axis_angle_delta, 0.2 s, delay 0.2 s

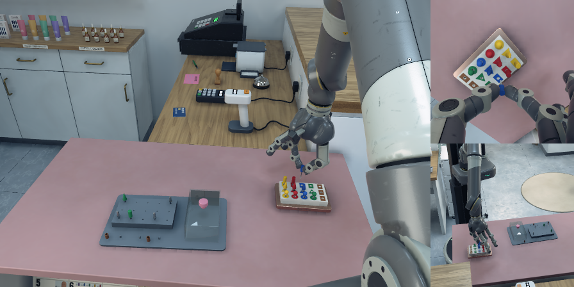R 635 -186 112, 7 3 -100, 90 43 7, 5, tips 0 -16 176, 30 99 175, 0 12 178, -30 95 176. Base. Camera -74 253 697, 81 -21 -55, -24 -97 1

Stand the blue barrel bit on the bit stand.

position: 0.0 -0.8 -2.5; rotation: 0.05 0.19 -0.98 0.8; gripper: 0.0; thumb: 0.0 0.8 -0.3; index: 0.0 0.0 0.0; middle: 0.0 -1.2 -0.5; ring: 0.0 0.0 0.0
